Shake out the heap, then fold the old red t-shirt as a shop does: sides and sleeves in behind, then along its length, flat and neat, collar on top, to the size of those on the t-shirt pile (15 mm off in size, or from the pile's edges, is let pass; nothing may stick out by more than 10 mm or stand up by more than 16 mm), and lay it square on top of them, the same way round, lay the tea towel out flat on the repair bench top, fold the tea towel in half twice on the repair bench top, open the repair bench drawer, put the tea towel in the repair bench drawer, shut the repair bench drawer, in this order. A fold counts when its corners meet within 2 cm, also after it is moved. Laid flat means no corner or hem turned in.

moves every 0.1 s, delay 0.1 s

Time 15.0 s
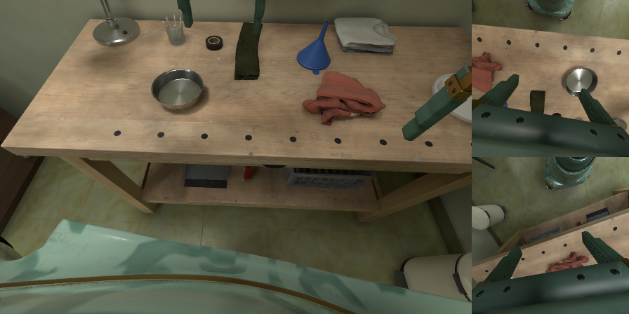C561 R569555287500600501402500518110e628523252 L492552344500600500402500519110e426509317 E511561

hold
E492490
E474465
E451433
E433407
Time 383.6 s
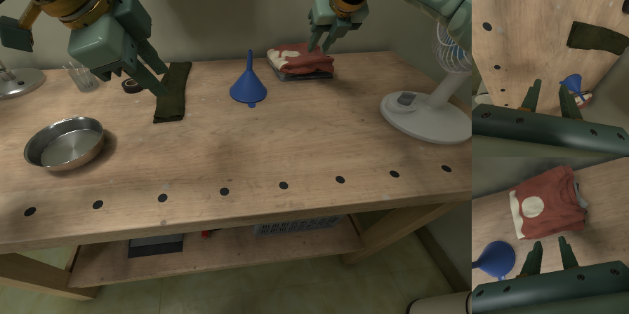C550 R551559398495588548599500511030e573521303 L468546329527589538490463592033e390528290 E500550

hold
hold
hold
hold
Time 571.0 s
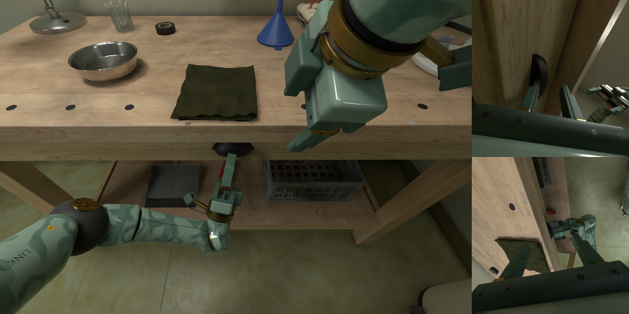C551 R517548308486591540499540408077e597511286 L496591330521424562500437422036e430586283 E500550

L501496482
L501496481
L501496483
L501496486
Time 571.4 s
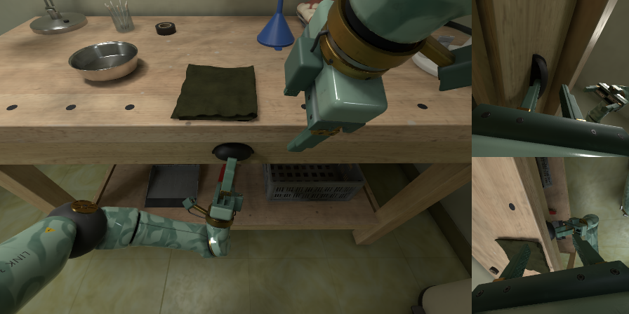C551 R517548308486591540499540408077e597511286 L496592326521424562500437422034e429587283 E500550

L501495490e500498502
hold
L501496496
hold
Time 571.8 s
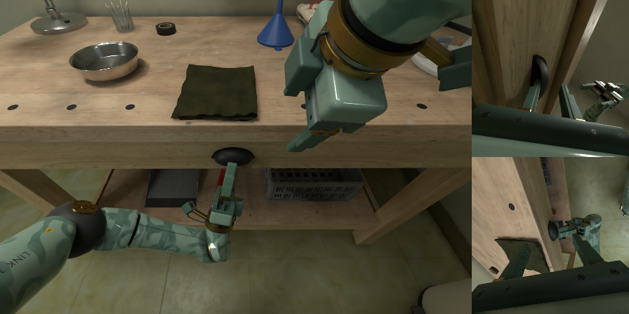C550 R517548308486591540499540408077e597511286 L497591324521424561500438422033e429587283 E500550

hold
L500497493
L500497488
L500497481
L501497477
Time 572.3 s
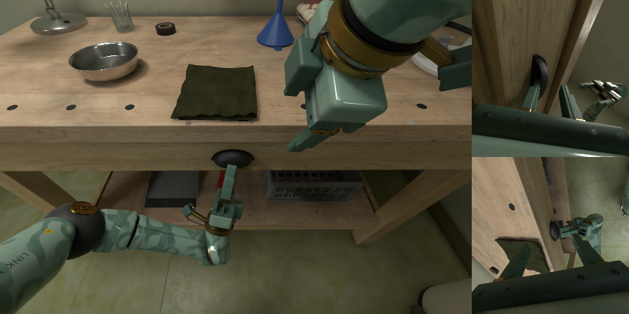C550 R517548308486591540499540408077e597511286 L496591321521424561500438422034e428587282 E500550

L500497475
L500497476
L500497476
L500497476
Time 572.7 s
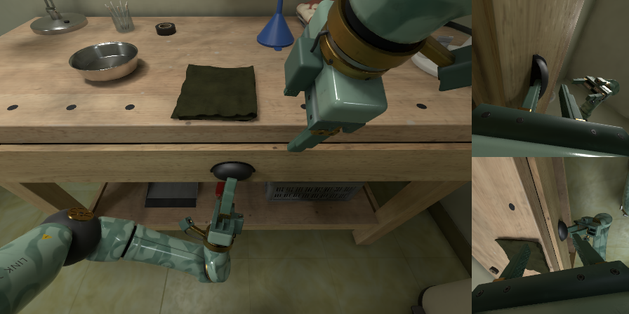C550 R517548308486591540499540408077e597511286 L496591312521424561500438422033e427589281 E500550

L500497475
L500497476
L500497476
L500497476e496508491
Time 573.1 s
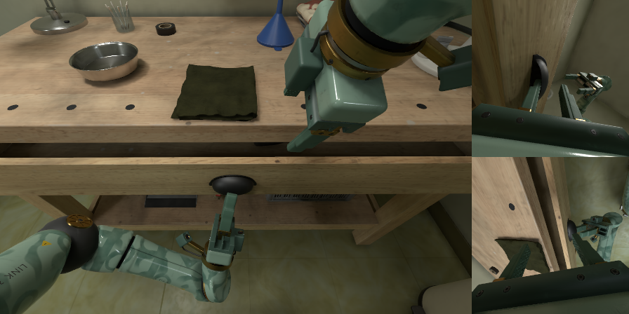C550 R517548308486591540499540408077e597511286 L496591303521424561500438422033e426592278 E500550

L500498476e495510488
L499498477
L499498480
L499498485
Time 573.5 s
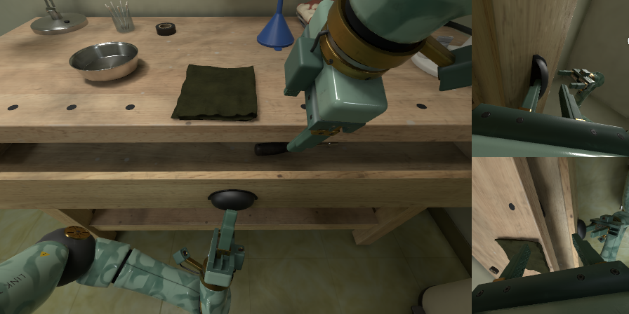C550 R517548308486591540499540408077e597511286 L496591295521423561500438422033e424595274 E500550

L500498491
hold
L500498497
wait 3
B498500500
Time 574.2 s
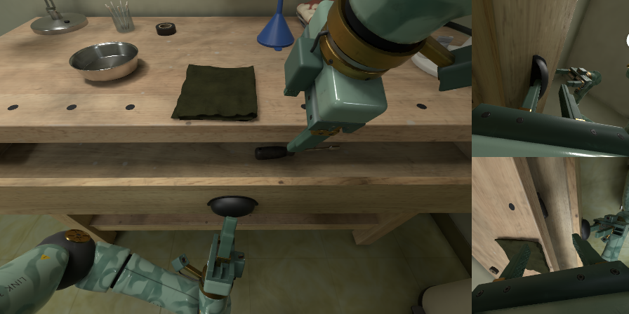C550 R517548308486591540499540408077e597511286 L496591292521423560500438421033e424596273 E500550

B496500500
B495500500
B494500500
B493500500
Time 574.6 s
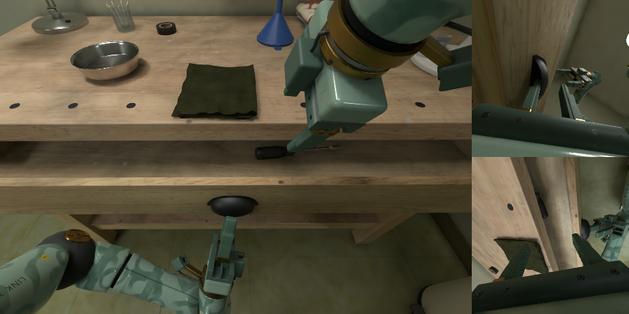C550 R517548308486591540499540408077e597511287 L496591293521423561500438421033e424596274 E500550

B492500500
B490500500
B489500500
B488500500
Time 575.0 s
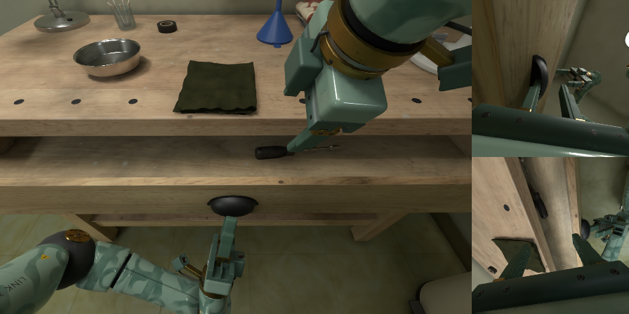C550 R517548308486591540499540408077e597511286 L496591293521423561500438421033e424596273 E500550

B488500500
B487500500
B486500500
B485500500
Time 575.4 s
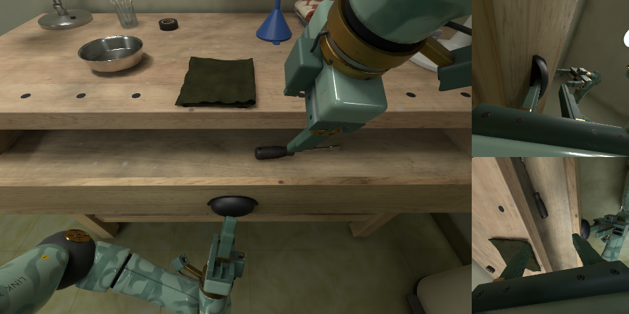C550 R517548308486591540499540408077e597511287 L496591293521423561500438421033e424596274 E500550

B484500500
B484501500
B483501500
B483500500
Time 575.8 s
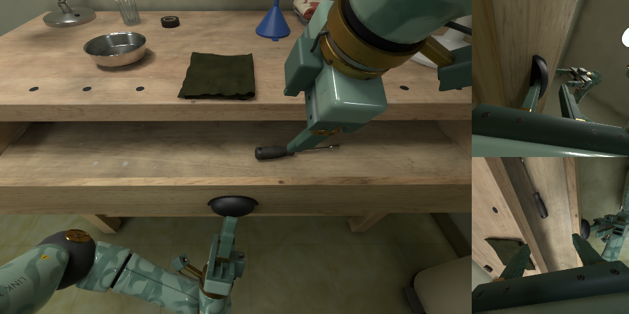C550 R517548308486591540499540408077e597511286 L496591293521423561500438421033e424596273 E500550

B483500500
B483500500
B484500500
B484500500
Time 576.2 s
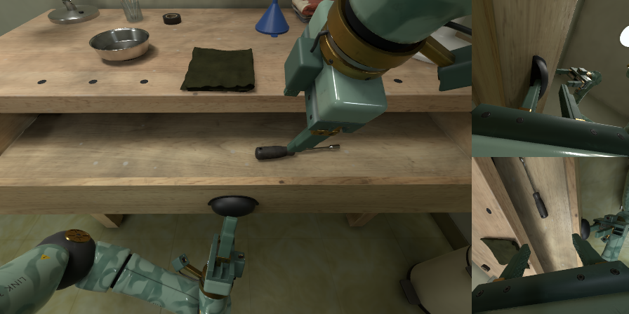C550 R517548308486591540499540408077e597511287 L496591293521423561500438422033e424596274 E500550

B484500499
B484500500
B484500500
B485500500
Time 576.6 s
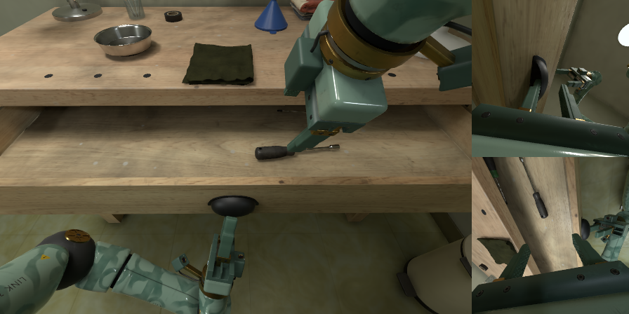C550 R517548308486591540499540408077e597511287 L496591293521423561500438422033e424596274 E500550

B486500500
B487500500
B488500500
B489500500
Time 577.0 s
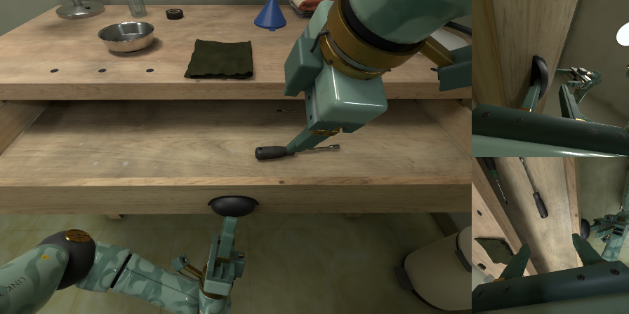C550 R517548308486591540499540408077e597511287 L496591293521423561500438422033e424596274 E500550

B490500500
B491500500
B492500500
B493501500
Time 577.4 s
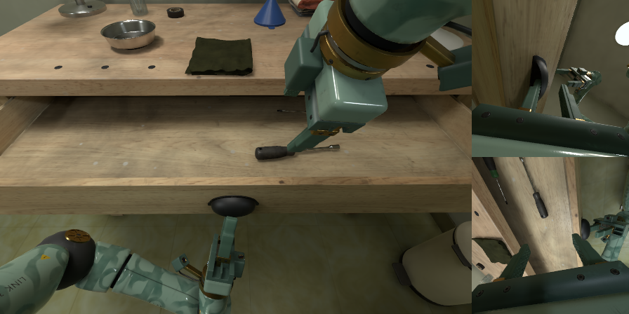C550 R517548308486591540499540408077e597511287 L496591293521423561500438422033e424596274 E500550

B495501500
B496500500
hold
hold
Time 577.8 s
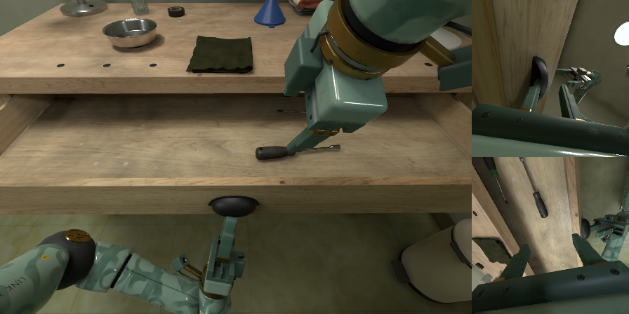C550 R517548308486591540499540408077e597511287 L496591292521423560500438421033e424596273 E500550

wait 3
L500499498500500500500
L500499496
L500499493
L500499491e498505494
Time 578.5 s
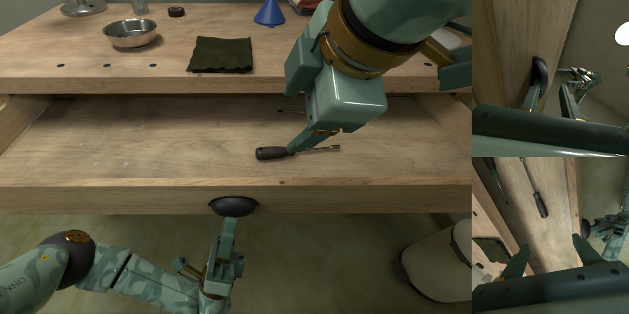C550 R517548308486591540499540408077e597511286 L496591292521424561500438422033e424596273 E500550

L500499490e497505493
L500499491e498504495
L500499491
L500499491
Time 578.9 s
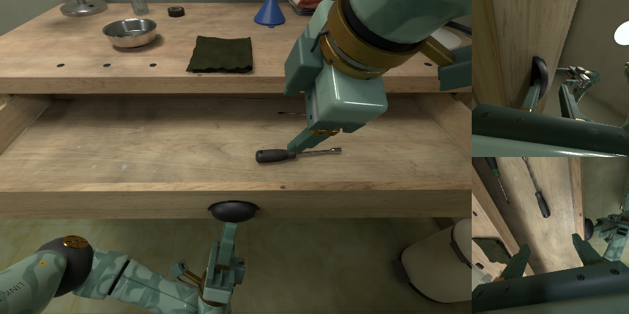C550 R517548308486591540499540408077e597511286 L496591290521424561500438422033e423598271 E500550

L500499491
L500499490
L500499490
L500499491
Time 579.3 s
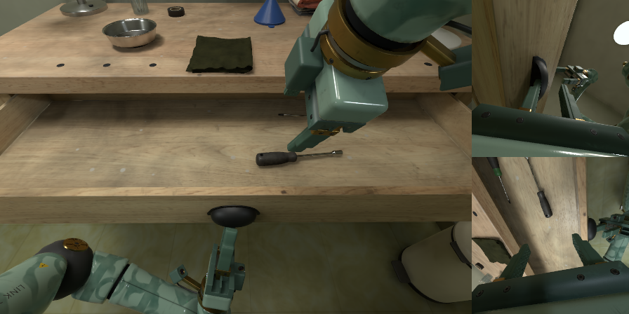C550 R517548308486591540499540408077e597511286 L496591287521424561500438422033e423598270 E500550

hold
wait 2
L500499498
L500500499
L500503499
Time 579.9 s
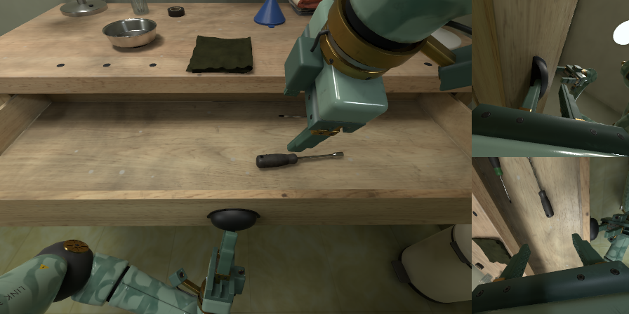C550 R517548308486591540499540408077e597511286 L496591286521423561500438422033e423599270 E500550

L500506499
L499510497
L499513495
L499511493
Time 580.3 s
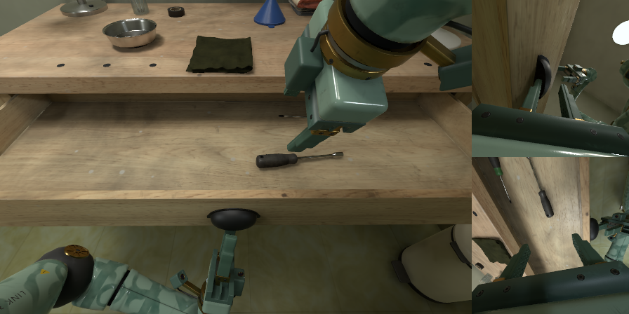C550 R517548308486591540499540408077e597511287 L496595285521423561500438421032e424600268 E500550

L500507491
L499503489
L498500488
L498498486
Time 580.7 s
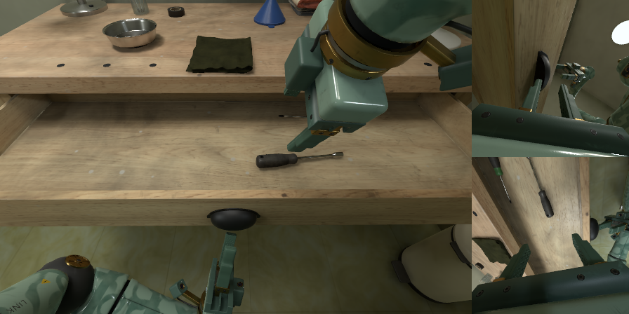C550 R517548308486591540499540408077e597511287 L496598281521423561500438422032e424603264 E500550

L498498484e497504491
L499498485
L499498488
L499498494
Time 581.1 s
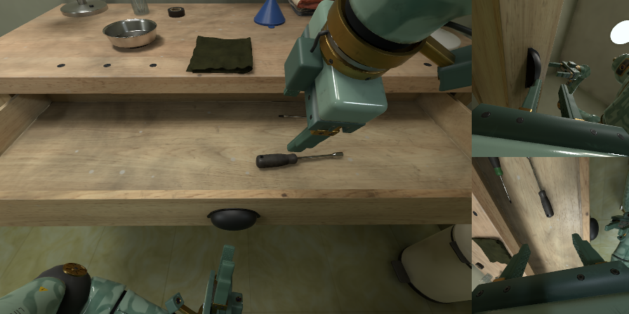C550 R517548308486591540499540408077e597511287 L495597275521423561500438422032e423604261 E500550

hold
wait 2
R500500500 L500499499
L500496499e495500491
R500500499e501498498 L500493499e492499483
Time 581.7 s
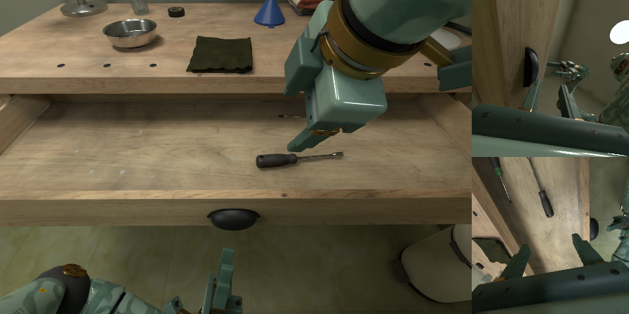C550 R517548308486591540499540408077e597511287 L495597274521423561500438421032e423604261 E500550

R500500498e501496497 L500490499501500500500e492495480
R500501499e501495497 L500487499e493492480
Re501494496 L500485499e494489480
Re501493495 L500483499e495486480
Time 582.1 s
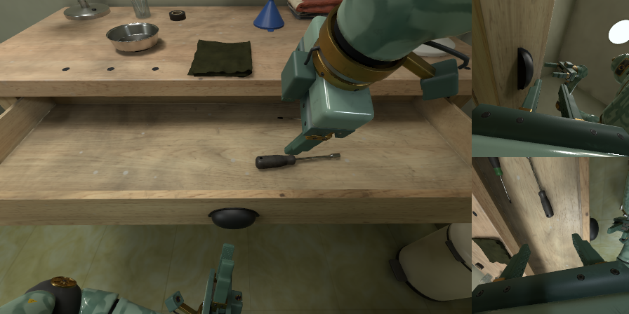C550 R517552311486591540499540408077e597514288 L495597277521423560500439421032e419607256 E500550

Re501491494 L500481499e496484480
R500501499e501491494 L500480499e497483480
Re501491494 L500480500e497482481
R501500499e501491494 L500480500e498482482
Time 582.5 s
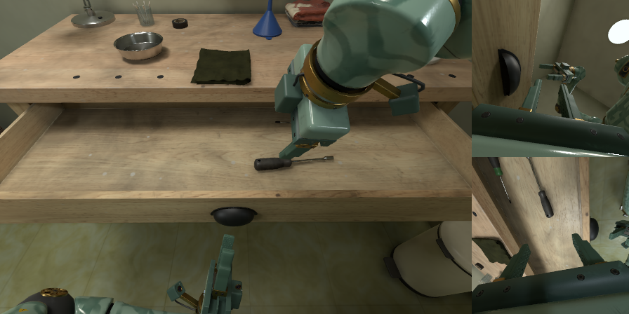C550 R517560315486591540499540408077e597517290 L495597281521423560500439421032e418607251 E500550

Re501491494 L500480499e499482483
Re500491494 L500480499e499482483
R500499499e500491494 L500482500e500483483
Re500492495 L500484500e501485485
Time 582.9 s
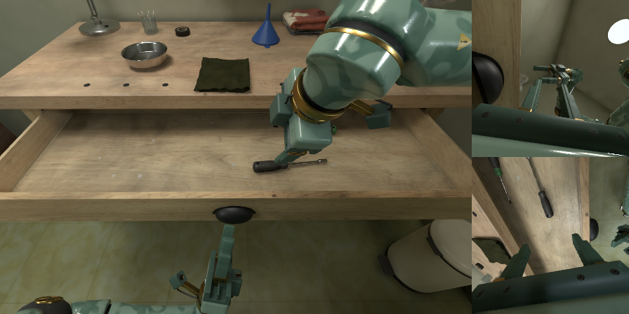C550 R517570321486591540499540408077e598524293 L495597286521423560500439421032e417610249 E500550

Re499493496 L500486500e500487486
R500499499e499494497 L500489500e500490488
Re500495498 L500492499e500494489
L500495499e500497489
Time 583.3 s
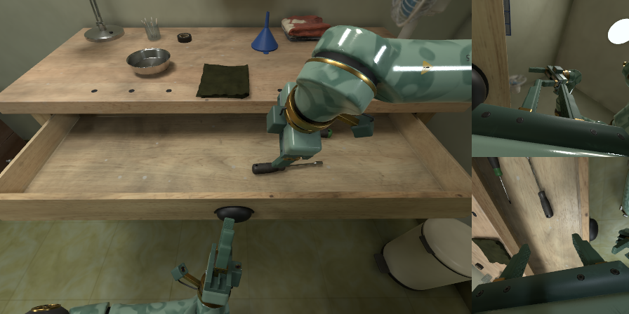C550 R517577324486591540499540408077e598528294 L495598290521423560500439421032e418611247 E500550

L500498500499500500500e500499492
L500499500e500500496
Le499501499
hold
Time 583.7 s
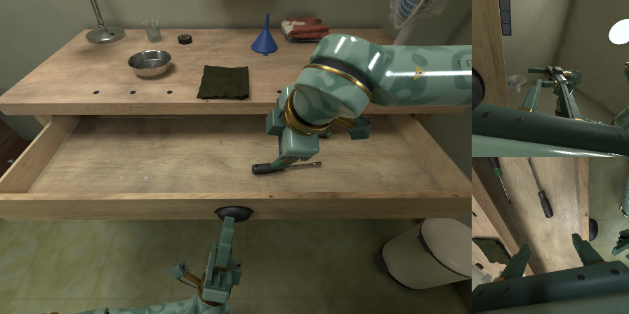C550 R517579325486591540499540408077e598528295 L495599291521423561500438422032e418612244 E500550

hold
R500498502 L495488500499500500500
R499499505501500500500 L489477501497501501503
R499499508 L483465504495501501500
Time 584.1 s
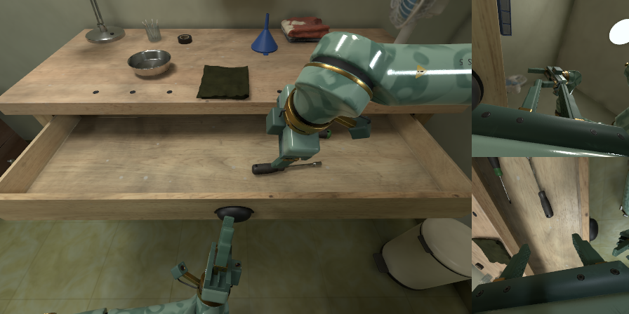C550 R517578325486591540499540408077e598528294 L494596291521424561500437422032e416611244 E500550

R499499510502500500500 L479457506494501501500
R499498511502500500500 L478457508493501500500
R499499512502500499500 L480461509493501500505
R499499512502500500500 L483468510493501501500
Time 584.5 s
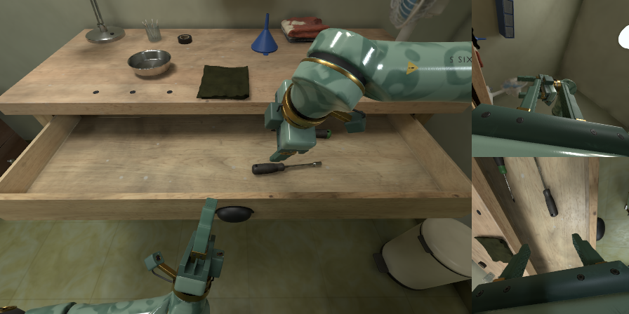C550 R517578329486590542499542409077e597528295 L486580293523430568500430428035e402605246 E500550

R498499512502500500500 L486475513493501501500e482486506
R498499512502500500500 L489483516490500500500e488490505
R498499512502500500500 L491490519486499500505e493494502
R499499512502500500500 L492494523484499500500
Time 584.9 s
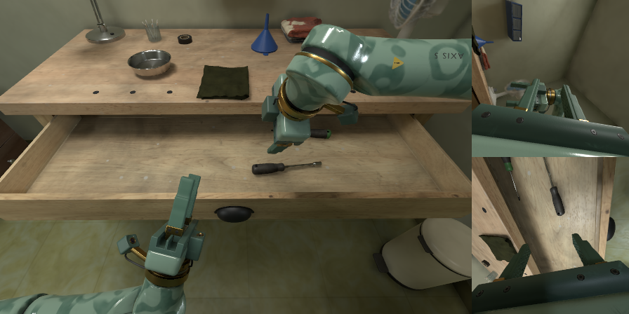C550 R516578335486589544499545410077e595529296 L480569299525440576500422438040e394600248 E500550

R498499512502500500500 L493496528483499500500
R498500512502500500500 L494497533483499500500
R498501512502500500500 L495497536483499500505
R498501512502500500500 L495498538482499499500e505496518
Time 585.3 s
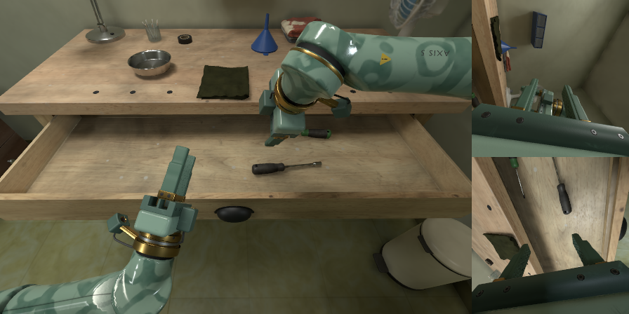C550 R515578340486587547499547412077e594529297 L477567312524460589500409459045e393598250 E500550

R497500512502500500500 L495499539482499499500e506494522
R497500513502500500500 L496500540482499500500e508493524
R497501514502500500500 L497501540482498500505e510493526
R497501514502500500500 L497502539482498500500
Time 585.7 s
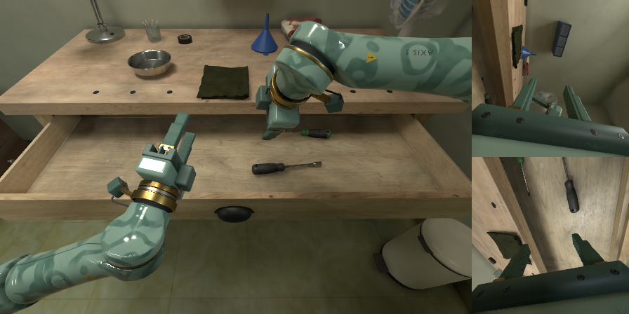C550 R514578346486586549499549413077e592530298 L475566328523485596500401484050e395596258 E500550

R496501515502500500500 L497503537482499500503
R496501516502500500500 L498505535482499500500
R495502517503500500500 L498507533482498501504
R495502518503500500500 L499508531482498501500
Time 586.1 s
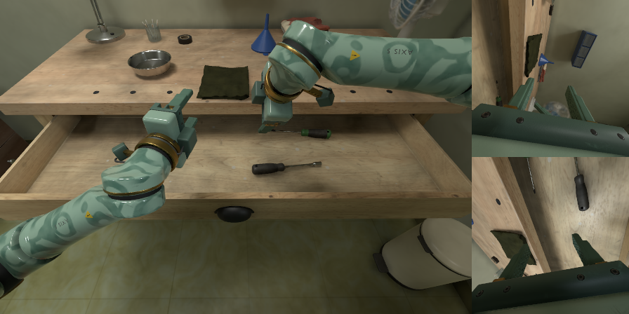C550 R512579353486585551499551414077e588532300 L474568345522510597500401511058e400592269 E500550

R494502519503500500500 L499510530482498501504
R493503520503500500500 L499512530482498500500e513485523
R493504521503500500500 L499514529482499500503e512484523
R493505522503500500500 L499515529483499501500
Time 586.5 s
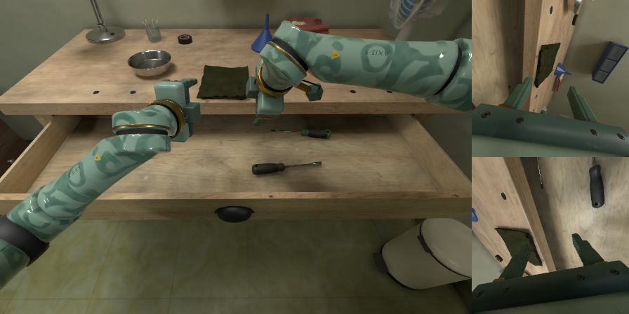C550 R510581361486583554499555416077e584534302 L474573359519536591501407537066e406587280 E500550

R492506524503499500500 L499516529483499501503
R491506526503500500500 L499516530483498500500
R491508527503500500500 L500518531483498501503
R490511530503500500500 L501521532483499501500
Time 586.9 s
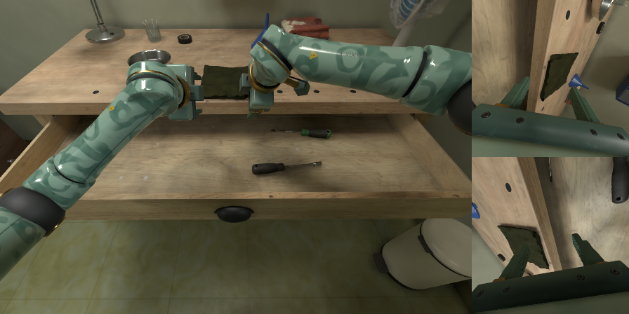C550 R506583372486581557499558418077e576537304 L473580372517559579501420559072e413580289 E500550

R489514531503500500500 L503523531485499501500
R490513527503500500500 L503520525488499501500
R492510520503500500500 L503515517492499501500
R496504510 L502507509496500500500
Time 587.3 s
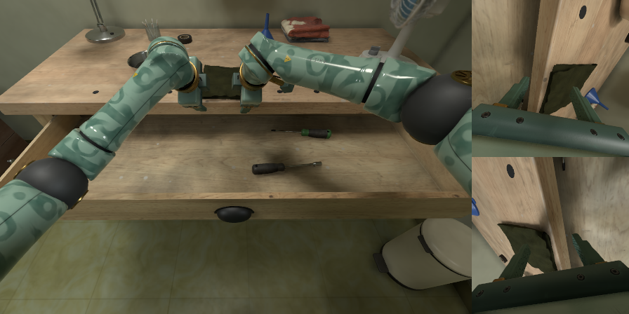C550 R502589385486579560499560420077e565542305 L475589385515576564501435576075e424572296 E500550

R499501502 L500502503499500500500
hold
R500499499
L500500499
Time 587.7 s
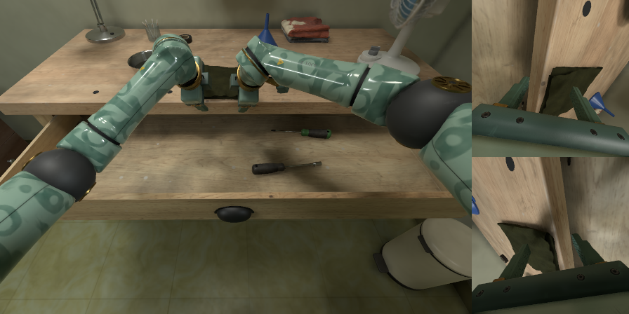C550 R500591388486578561499562421077e562544305 L475591388514578561501438579075e427570298 E500550

R500502499 L500503499
R500506499 L499507499
R500508499 L499509500
R499508499 L500508500
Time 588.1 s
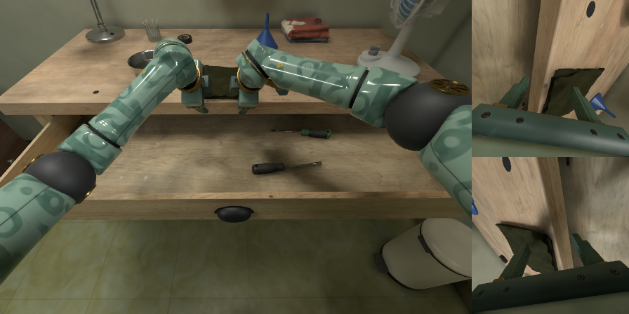C550 R500592388486578561499562421077e562545305 L475593387514578561501438579075e426571297 E500550

R500508499 L501508499
R500508499e499501500 L500508499
R500507499 L500508500
R500506499 L500508500
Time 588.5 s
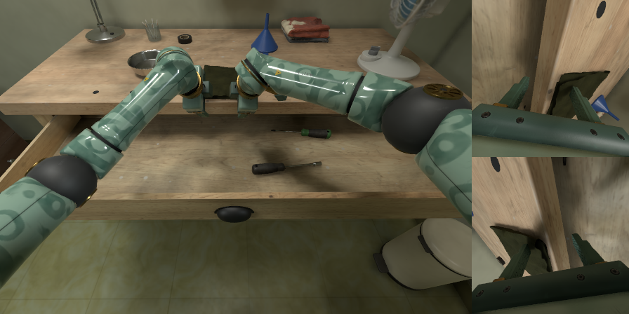C550 R500596388486578561499562421077e562546305 L475597388514578561501438579075e426573297 E500550

R501504499 L500505499
R500501499
hold
L500499499500499500500
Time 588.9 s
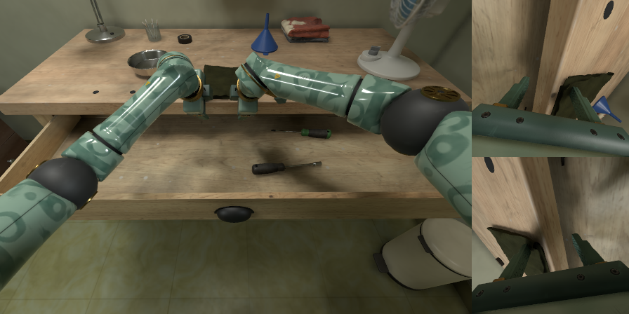C550 R500598387486578561499562421077e562547305 L475599388514578561501438579075e426574296 E500550

hold
hold
hold
R500500500 L500499500
hold
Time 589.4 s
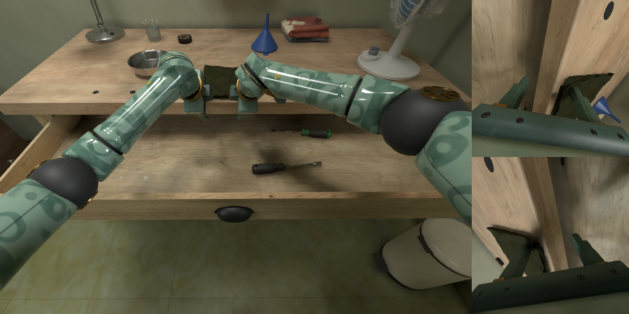C550 R500598387486578561499562421077e562547305 L475599387514578561500438579075e427574296 E500550

R500500500 L500500500
R500500500 L500500500
R500500500 L500500500
R500500500
R500500500
